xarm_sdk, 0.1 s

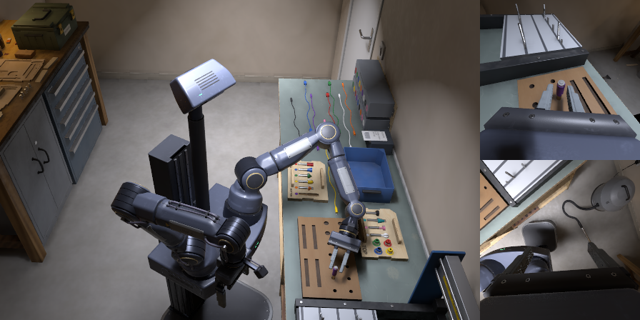R 312 -318 358, 0 0 -100, 0 -100 0, 110. L 490 94 76, 9 -85 -53, -99 -11 1, 27. Base. Camera 686 -892 1426, -39 64 -66, 85 52 0
right.set_servo_cartesian([312.2, -318.0, 357.5, -180.0, 0.1, 0.0])
right.set_gripper_position(850)
left.set_servo_cartesian([489.9, 94.4, 75.8, 179.4, -58.3, -83.2])
left.set_gripper_position(210)
base.move(0.0, 0.0, 0.0)

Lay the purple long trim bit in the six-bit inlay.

right.set_servo_cartesian([312.0, -318.1, 357.6, -180.0, 0.1, 0.0])
left.set_servo_cartesian([490.1, 94.1, 63.1, 179.3, -58.3, -83.6])
